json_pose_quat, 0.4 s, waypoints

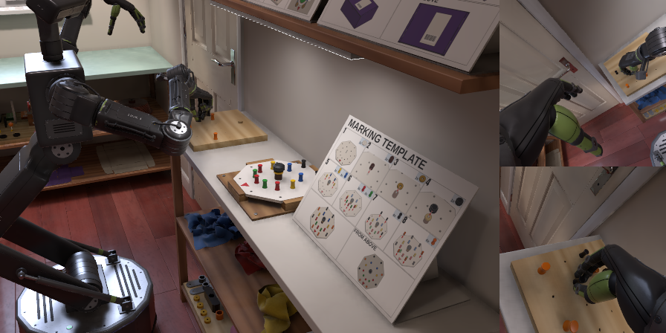R 497 8 41, 7 4 -100, 82 57 8, 7, tips 15 35 124, 24 57 125, 7 56 126, -10 40 66, -21 39 59. L 288 177 343, 0 0 -100, -100 0 0, 96, tips 15 12 123, 21 -106 124, 4 -106 125, -13 -107 122, -28 -104 102. Base. Camera -25 -1737 685, 35 84 -42, 92 -38 0
{"right": {"position": [0.497, 0.008, 0.041], "rotation": [0.022, 0.463, 0.885, 0.032], "gripper": 0.007, "thumb": [0.015, 0.035, 0.124], "index": [0.024, 0.057, 0.125], "middle": [0.007, 0.056, 0.126], "ring": [-0.010, 0.040, 0.066], "little": [-0.021, 0.039, 0.059]}, "left": {"position": [0.288, 0.177, 0.343], "rotation": [0.001, 0.707, -0.707, 0.000], "gripper": 0.096, "thumb": [0.015, 0.012, 0.123], "index": [0.021, -0.106, 0.124], "middle": [0.004, -0.106, 0.125], "ring": [-0.013, -0.107, 0.122], "little": [-0.028, -0.104, 0.102]}, "base": [0.000, 0.000, 0.000]}

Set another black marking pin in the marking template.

{"right": {"position": [0.497, 0.008, 0.056], "gripper": 0.000, "thumb": [0.016, 0.047, 0.121], "index": [0.023, 0.052, 0.124], "middle": [0.006, 0.053, 0.123], "ring": [-0.009, 0.040, 0.060], "little": [-0.020, 0.039, 0.056]}, "left": {"rotation": [0.000, 0.707, -0.707, -0.001]}}
